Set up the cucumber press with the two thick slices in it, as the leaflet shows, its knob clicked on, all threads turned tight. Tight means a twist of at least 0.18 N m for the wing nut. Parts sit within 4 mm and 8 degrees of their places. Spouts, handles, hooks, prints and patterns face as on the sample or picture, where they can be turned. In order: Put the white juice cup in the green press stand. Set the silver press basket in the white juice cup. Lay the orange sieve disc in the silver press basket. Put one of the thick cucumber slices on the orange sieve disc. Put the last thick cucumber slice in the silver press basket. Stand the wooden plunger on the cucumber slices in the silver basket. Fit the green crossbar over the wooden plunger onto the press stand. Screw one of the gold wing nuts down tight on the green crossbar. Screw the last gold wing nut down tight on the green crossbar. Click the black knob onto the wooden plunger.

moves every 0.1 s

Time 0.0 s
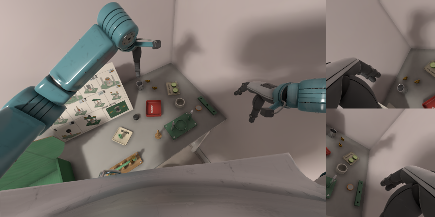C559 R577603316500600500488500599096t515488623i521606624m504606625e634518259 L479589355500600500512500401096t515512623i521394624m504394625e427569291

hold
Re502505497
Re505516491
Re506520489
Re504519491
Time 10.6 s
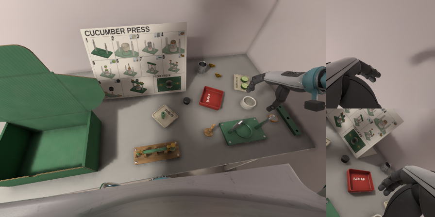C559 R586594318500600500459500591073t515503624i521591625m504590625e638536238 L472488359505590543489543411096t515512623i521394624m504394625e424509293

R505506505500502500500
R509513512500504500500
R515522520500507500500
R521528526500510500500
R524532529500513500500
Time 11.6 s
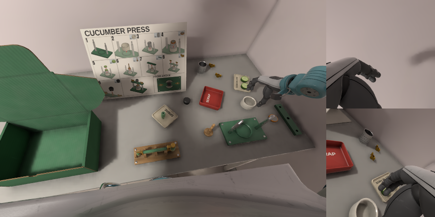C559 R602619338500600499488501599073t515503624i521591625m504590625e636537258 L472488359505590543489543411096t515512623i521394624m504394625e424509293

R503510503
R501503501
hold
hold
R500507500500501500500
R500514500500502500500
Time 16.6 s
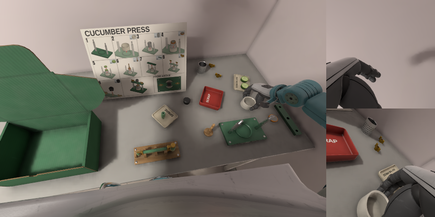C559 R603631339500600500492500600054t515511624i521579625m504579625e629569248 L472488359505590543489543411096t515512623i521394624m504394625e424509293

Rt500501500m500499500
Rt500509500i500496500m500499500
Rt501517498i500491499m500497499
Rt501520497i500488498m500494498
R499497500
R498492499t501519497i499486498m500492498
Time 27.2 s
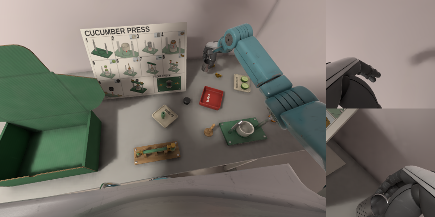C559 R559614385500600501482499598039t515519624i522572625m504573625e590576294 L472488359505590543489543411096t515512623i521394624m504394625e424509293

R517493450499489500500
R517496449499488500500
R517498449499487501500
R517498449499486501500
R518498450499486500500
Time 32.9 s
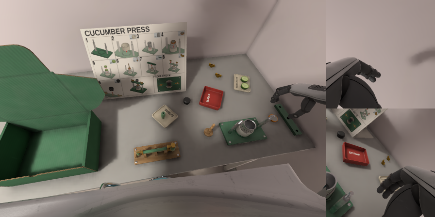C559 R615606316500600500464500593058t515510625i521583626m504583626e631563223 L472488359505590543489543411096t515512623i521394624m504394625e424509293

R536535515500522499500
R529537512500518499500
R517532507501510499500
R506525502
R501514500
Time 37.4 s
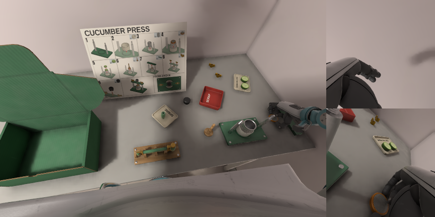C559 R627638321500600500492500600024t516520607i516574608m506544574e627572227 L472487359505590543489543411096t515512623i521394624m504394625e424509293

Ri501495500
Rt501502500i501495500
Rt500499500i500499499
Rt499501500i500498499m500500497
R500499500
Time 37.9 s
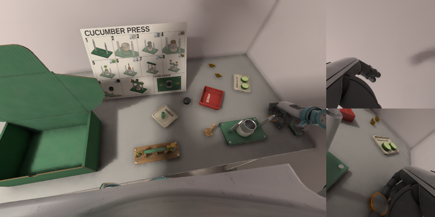C559 R627638321500600500492500600021t517520607i517570607m506544573e627572227 L472487359505590543489543411096t515512623i521394624m504394625e424509293

R500493500t500504499i500496499m500500497
R500485500m500500497
R498474499t501504499m500500497
R495463498500499500500m500500497
R489456495500494500500m500500497
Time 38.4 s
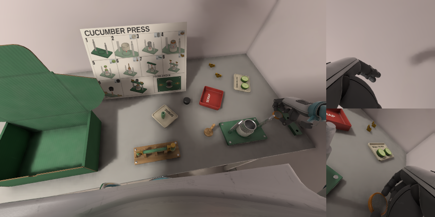C559 R626628320500600500491500600020t517522607i517570607m506544568e628569225 L472487359505590543489543411096t515512623i521394624m504394625e424509293

R482453493500487500500m500500497
R474456491499481500500
R467461488499477500500
R462466486500474501500
R458470485500473501500
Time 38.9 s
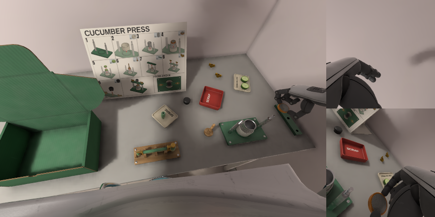C559 R612606315501600500458500591019t517522607i517570607m506544565e631562223 L472487359505590543489543411096t515512623i521394624m504394625e424509293

R455476483499473501500
R454485483499473500500
R458504485500476500500
R465524487500480501500e502496507
R479538491499487501500
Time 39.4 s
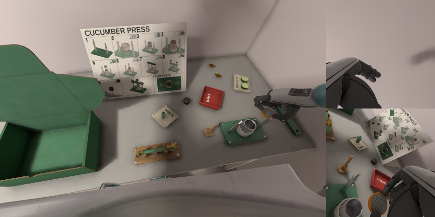C559 R590603307501600500423500564019t517522607i517570607m506544565e633559226 L472487359505590543489543411096t515512623i521394624m504394625e424509293

R491543496500493501500
R497536499
R499524500
R500511500500500500500
hold
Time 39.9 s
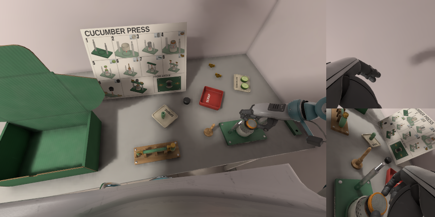C559 R587619306500600500419500559019t517522607i517570607m506544565e632561228 L472488359505590543489543411096t515512623i521394624m504394625e424509293

R500500500
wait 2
R500500500
R500500500500500499500
R500502501498500496500
R500503502496500493500t499503498i501496499m500501499
R501504503496500494500
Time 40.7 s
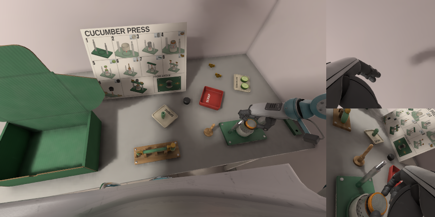C559 R588620306507600496419507558020t517522607i517570608m506544565e634559231 L472488359505590543489543411096t515512623i521394624m504394625e424509293

R501504502498500496500
R500505501
R499504500
R500503500
hold
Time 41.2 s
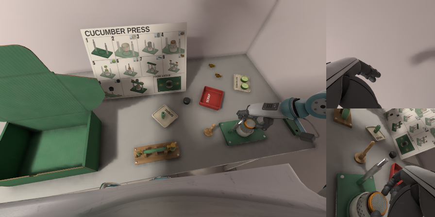C559 R588622307509600496419510558020t517523607i517570607m506545564e634558234 L472488359505590543489543411096t515512623i521394624m504394625e424509293

R500500500
hold
hold
hold
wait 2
R501500499t500502499i500497500
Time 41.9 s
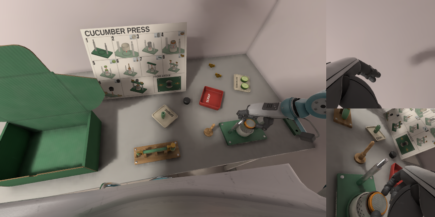C559 R588621307509600496419510558020t517523607i517570607m506545564e634557234 L472488359505590543489543411096t515512623i521394624m504394625e424509293

Rt500501500i500499500
Rt500499500i500501500
Rt500498500i500502500
Rt500497500i500503500
Rt500497500i500503500
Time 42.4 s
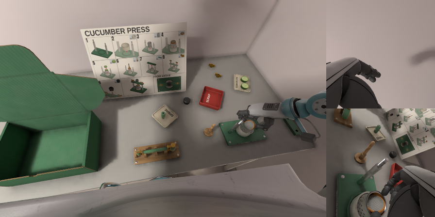C559 R588621306509600495419510558022t517521607i517572607m506545564e634558233 L472488359505590543489543411096t515512623i521394624m504394625e424509293

Rt499496500i499505500
Ri499505500
hold
Ri500503500
R499499502
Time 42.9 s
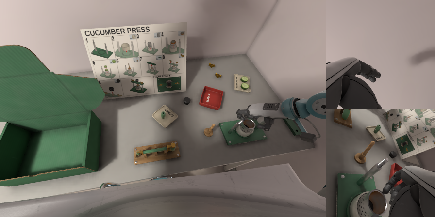C559 R588621306509600495419510558029t516517607i516577607m506545564e634558233 L472488359505590543489543411096t515512623i521394624m504394625e424509293

R497496506
R493494513500501500500i500499501m500499504
R487495524500502501500m500500506
R485497530m500500506e502486540
R487499529t500501500m500500506e496505530
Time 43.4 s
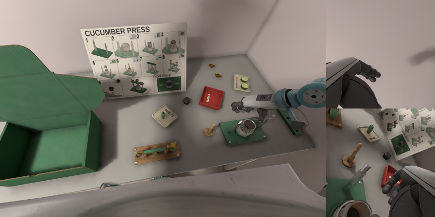C559 R583619315508600495420509560029t516517607i517577608m506544570e636553246 L472488359505590543489543411096t515512623i521394624m504394625e424509293

R488500526501500501500e489528517
R487500524e484536515
R484500530501499501500
R481501540501499502500
R481502547501501502500
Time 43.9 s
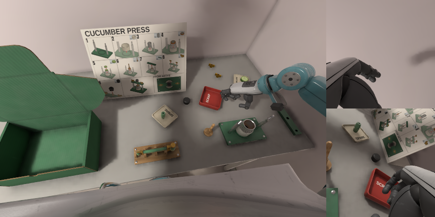C559 R575620331506600496420507559028t516517607i517577608m506544574e626569258 L472488359505590543489543411096t515512623i521394624m504394625e424509293

R485503549502504501500
R501503544502509501500
R523502536502513502500
R539499529502517502500
R545496524502520501500
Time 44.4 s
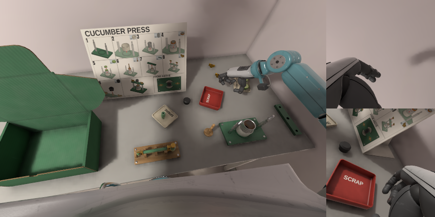C559 R580621353502600497432504573028t516518607i517577608m506544574e617575270 L472488359505590543489543411096t515512623i521394624m504394625e424509293

R547493523502522501500
R547491522502521501500
R546494521502518500500
R542500520501514500500
R531507515501509500500
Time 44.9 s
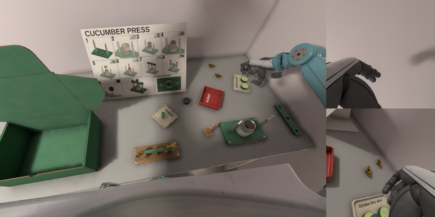C559 R604619364500600499460501592028t516518607i517577608m506544574e618572273 L472488359505590543489543411096t515512623i521394624m504394625e424509293

R516513508501505499500
R506512502
hold
R500501500
hold
hold
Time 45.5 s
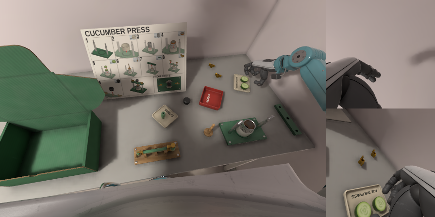C559 R609623366500600500464500593028t516518607i517577608m506544574e617573274 L472488359505590543489543411096t515512623i521394624m504394625e424509293

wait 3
R499500500
hold
hold
R500501500
R500509500500499501500
R500519500500498501500
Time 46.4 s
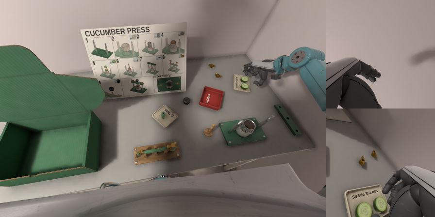C559 R608624366500600500464500593028t516518607i517577608m506544574e616573274 L472488359505590543489543411096t515512623i521394624m504394625e424509293

R500527500500498500500
R499530500500498500500
R500524500
R500515500
R500507500
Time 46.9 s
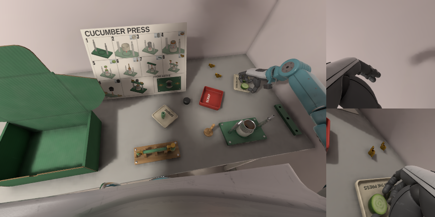C559 R608636366499600500461500592028t516518607i517577608m506544574e612577275 L472488359505590543489543411096t515512623i521394624m504394625e424509293

hold
hold
Rt501503500i500497500
Rt501505500i500495500
Ri500495500
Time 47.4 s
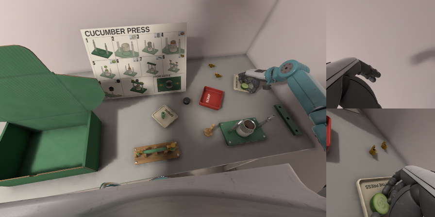C559 R608637366499600500461500592024t516520607i517574608m506544574e612577276 L472488359505590543489543411096t515512623i521394624m504394625e424509293

Ri501495500
Ri501495500
Rt500501500i500497500
Rt500499499i500499499
Rt500501499i500498498m500500497
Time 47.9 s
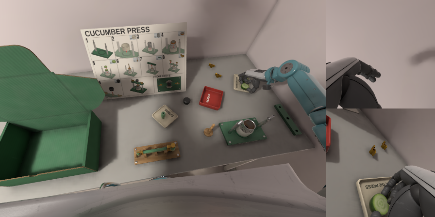C559 R608637366499600500461500592020t516521606i517569608m506544574e612577275 L472488359505590543489543411096t515512623i521394624m504394625e424509293

R500499500t500501499
R500493500t500503499i500496499m500500497
R499485497m500500497
R496476487500497500500m500500497
R492470476500495500500m500500497
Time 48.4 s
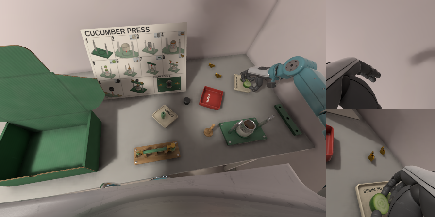C559 R607629363500600500459500591018t517523606i517569607m506544568e615576272 L472488359505590543489543411096t515512623i521394624m504394625e424509293

R488469465500492500500m500500497
R486470458500489500500
R484472454500487500500
R483474452500486501500
R483475451499486501500
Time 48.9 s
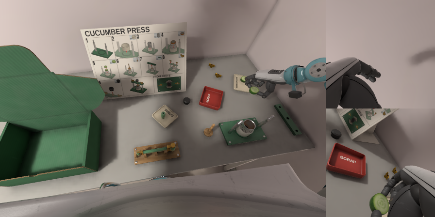C559 R599614340500600501441499581018t517523606i517569607m506544566e630565254 L472488359505590543489543411096t515512623i521394624m504394625e424509293

R483475452499486500500e516475468
R482476452499485500500e507492467
R483478452499486501500
R484486450499487501500
R485499451500489500500
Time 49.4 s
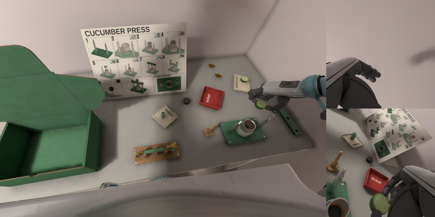C559 R590604314500600501423500564018t517523606i517569607m506544566e633562235 L472488359505590543489543411096t515512623i521394624m504394625e424509293

R489520463500492500500
R493536478499495500500
R497535490499497500500
R499525497
R500513499
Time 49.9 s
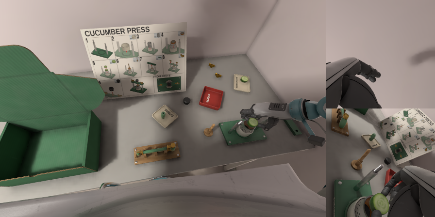C559 R587618305501600500419500558018t517523606i517569607m506544566e628569225 L472488359505590543489543411096t515512623i521394624m504394625e424509293

hold
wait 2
R500501501
R500503501
R500505501
R500506500
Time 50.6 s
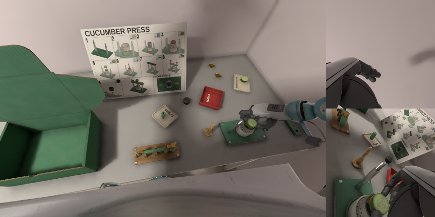C559 R587620306501600500419500558018t517523606i517569607m506544566e628569226 L472488359505590543489543411096t515512623i521394624m504394625e424509293

R500505500
R500505500
R500504500
hold
hold
Rt500501500i500497500
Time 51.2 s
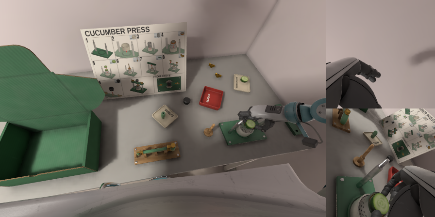C559 R587622306500600500419500558018t517523606i517569607m506544566e628570226 L472488359505590543489543411096t515512623i521394624m504394625e424509293

Ri500499500
Rt500499500i500501500
Rt500498500
Rt500497500i500502500
Ri500503500
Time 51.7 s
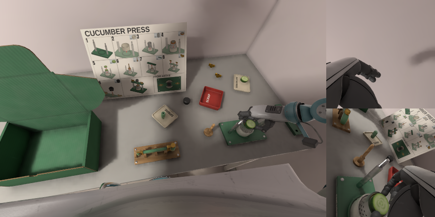C559 R587622306500600500419500558021t517521607i517570607m506544566e628570226 L472488359505590543489543411096t515512623i521394624m504394625e424509293

Rt498496500i499506500m500500501
Rt499497500i499507500m500499505
Ri499506500m500500506
Rt501500500i499504500m500500506
R500499501i500501500
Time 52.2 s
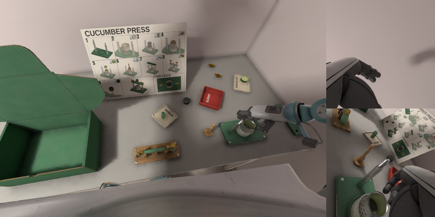C559 R587622306500600500419500558028t516517607i516578607m506544572e628570226 L472488359505590543489543411096t515512623i521394624m504394625e424509293

R500494501i500498500m500500502
R500486501
R501474503m500500501
R503466508500501500500
R507466521500506500500
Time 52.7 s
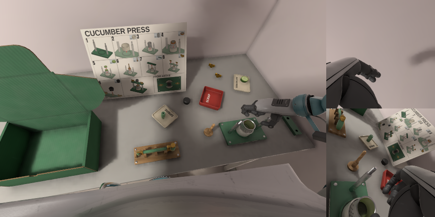C559 R588612307501600500419500559027t516518607i516576607m506543574e629567228 L472488359505590543489543411096t515512623i521394624m504394625e424509293

R511471534500512500500
R515483544500517500500e511480532
R516496548500520501500
R517505550500522501500
R517508550500524500500
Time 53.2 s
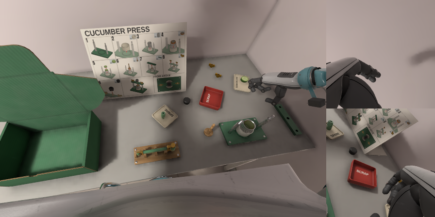C559 R595605330500600499441500581027t516518607i516576607m506544574e634557244 L472488359505590543489543411096t515512623i521394624m504394625e424509293

R518510549501525499500e497495533
R517510547501525499500e488519530
R516510548501525500500
R515511550501525500500
R515512550501524500500
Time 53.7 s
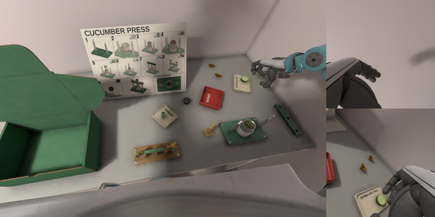C559 R605610355500600499483501598027t516518607i516576607m506544574e627565262 L472487359505590543489543411096t515512623i521394624m504394625e424509293

R515514550501522499500
R514517546501519499500
R511521541501516499500
R507522529500510499500
R503521515500504499500
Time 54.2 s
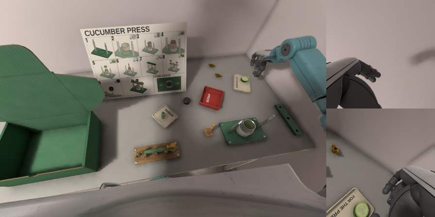C559 R612618377499600499514501599027t516518607i516576607m506544574e612572281 L472488359505590543489543411096t515512623i521394624m504394625e424509293

R500514505
hold
hold
hold
R500501500
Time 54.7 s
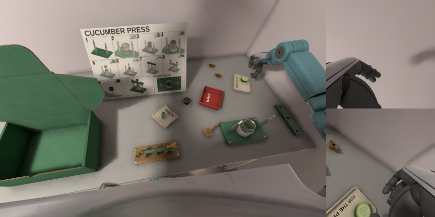C559 R612622378500600500515500599027t516518607i516576607m506544574e610573282 L472487359505590543489543411096t515512623i521394624m504394625e424509293

R500504500500501500500
R500513500500502500500
R499523500501502500500
R499529500501502500500
R500529499
